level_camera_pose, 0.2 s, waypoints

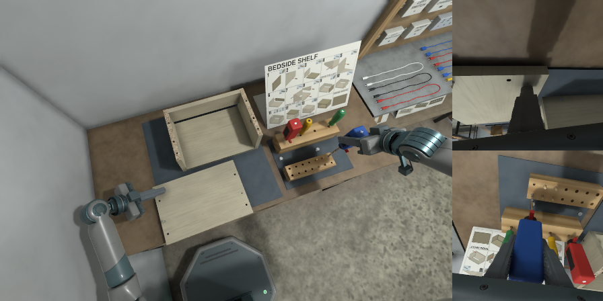R 436 731 321, -15 87 46, -95 0 -31, 42. L -261 919 164, 59 71 39, -55 0 84, 0. Base. Camera 1810, 0 94 35, 100 0 0
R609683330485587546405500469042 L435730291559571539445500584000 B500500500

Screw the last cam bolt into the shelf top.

R609679330485587546405500468032 L435731291559572538445501584000
